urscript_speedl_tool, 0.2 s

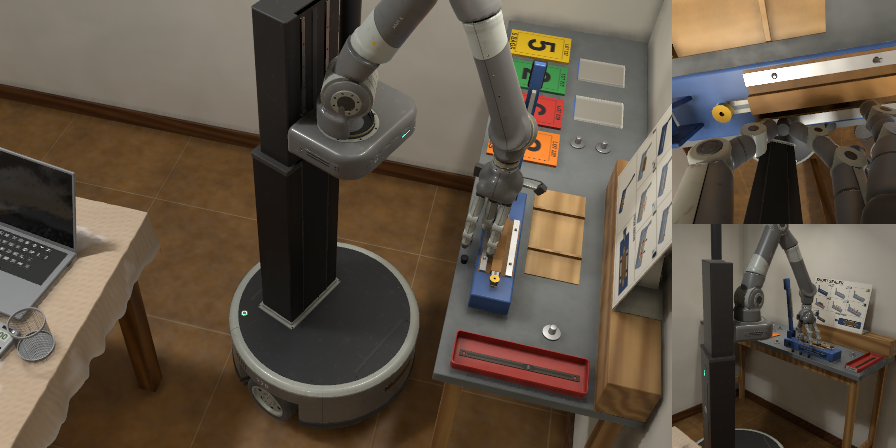R 404 1407 1312, 0 100 0, -45 0 -89, 11, tips 0 -19 175, 30 94 176, 0 15 177, -30 95 176. Base. Camera 1495, 2 74 67, 100 -2 0

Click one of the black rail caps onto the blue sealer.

speedl(in_tool([0.000, 0.000, -0.022, 0.00, 0.00, 0.00]), a=5)
rq_move(255)
set_thumb([0.000, -0.021, 0.010])
set_index([0.000, 0.000, 0.000])
set_middle([0.000, 0.034, 0.024])
set_ring([0.000, 0.000, 0.000])
set_base([0.000, 0.000, 0.00])
